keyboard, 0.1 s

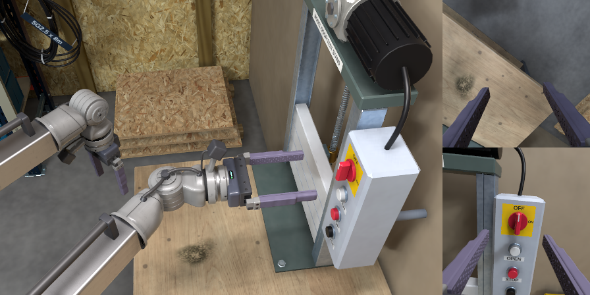R 137 609 499, 99 0 13, 13 0 -99, 80. L -278 847 680, 0 100 0, -77 0 64, 80. Camera 1078, -1 73 68, 100 1 0

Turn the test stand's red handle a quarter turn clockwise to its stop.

R> d4 x40
